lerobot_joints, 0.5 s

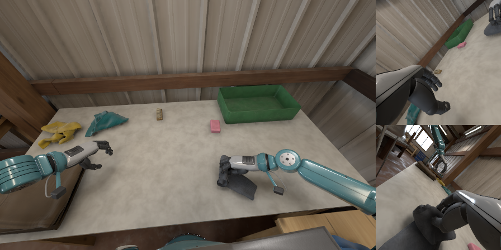R joints 4 57 -32 107 103 -34 -70, 356 -204 63, 15 32 -93, 38 85 36, 4, tips 18 41 123, 23 60 126, 4 60 126. L joints 68 77 -97 118 33 -16 41, 435 264 143, 21 -15 -97, -79 56 -26, 41, tips 15 -19 125, 21 -74 125, 4 -74 125. Torso joints 379. Base. Head -8 48. Camera 123 -11 634, 66 -9 -74, -14 -99 0
{"right_j1.pos": 3.8, "right_j2.pos": 57.5, "right_j3.pos": -32.0, "right_j4.pos": 107.1, "right_j5.pos": 103.2, "right_j6.pos": -34.1, "right_j7.pos": -69.8, "right_grip.pos": 4, "right_thumb_x.pos": 17.6, "right_thumb_y.pos": 41.3, "right_thumb_z.pos": 122.5, "right_index_x.pos": 22.7, "right_index_y.pos": 60.4, "right_index_z.pos": 126.0, "right_middle_x.pos": 3.5, "right_middle_y.pos": 59.6, "right_middle_z.pos": 126.0, "left_j1.pos": 67.9, "left_j2.pos": 76.7, "left_j3.pos": -96.9, "left_j4.pos": 118.3, "left_j5.pos": 32.9, "left_j6.pos": -16.3, "left_j7.pos": 40.7, "left_grip.pos": 42, "left_thumb_x.pos": 15.0, "left_thumb_y.pos": -18.8, "left_thumb_z.pos": 124.7, "left_index_x.pos": 21.3, "left_index_y.pos": -74.4, "left_index_z.pos": 125.2, "left_middle_x.pos": 4.1, "left_middle_y.pos": -74.2, "left_middle_z.pos": 125.3, "t1.pos": 379.1, "forward.pos": 0.0, "left.pos": 0.0, "turn_left.pos": 0.0, "pan.pos": -8.0, "tilt.pos": 48.0}

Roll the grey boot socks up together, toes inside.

{"right_j1.pos": -10.3, "right_j2.pos": 47.3, "right_j3.pos": -14.0, "right_j4.pos": 95.5, "right_j5.pos": 128.4, "right_j6.pos": -46.6, "right_j7.pos": -103.3, "right_grip.pos": 0, "right_thumb_x.pos": 20.3, "right_thumb_y.pos": 71.9, "right_thumb_z.pos": 106.5, "right_index_x.pos": 19.6, "right_index_y.pos": 34.6, "right_index_z.pos": 114.0, "right_middle_x.pos": 4.4, "right_middle_y.pos": 45.3, "right_middle_z.pos": 118.6, "left_j1.pos": 67.9, "left_j2.pos": 76.6, "left_j3.pos": -96.9, "left_j4.pos": 118.3, "left_j5.pos": 33.0, "left_j6.pos": -16.4, "left_j7.pos": 40.7, "left_grip.pos": 42, "left_thumb_x.pos": 14.9, "left_thumb_y.pos": -18.8, "left_thumb_z.pos": 124.7, "left_index_x.pos": 21.5, "left_index_y.pos": -74.2, "left_index_z.pos": 125.3, "left_middle_x.pos": 4.1, "left_middle_y.pos": -74.2, "left_middle_z.pos": 125.3, "t1.pos": 379.1, "forward.pos": 0.0, "left.pos": 0.0, "turn_left.pos": 0.0, "pan.pos": -8.1, "tilt.pos": 48.0}
